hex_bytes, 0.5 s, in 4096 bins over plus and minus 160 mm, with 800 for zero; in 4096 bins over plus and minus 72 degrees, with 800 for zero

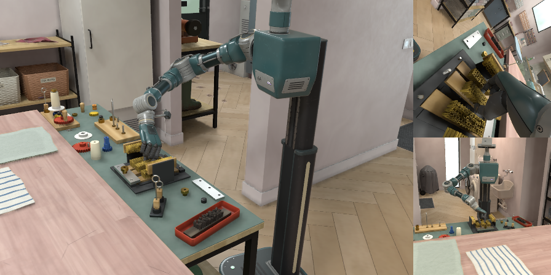R -205 676 1328, -26 95 -17, 57 1 -82, 14, tips 15 27 124, 15 66 125, 7 45 63, -10 43 56, -22 41 51. Camera 728, 1 40 92, 100 -2 0

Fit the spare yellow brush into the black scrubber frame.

8418028467FE791800FF4800800800800800800800800800800800800800800800
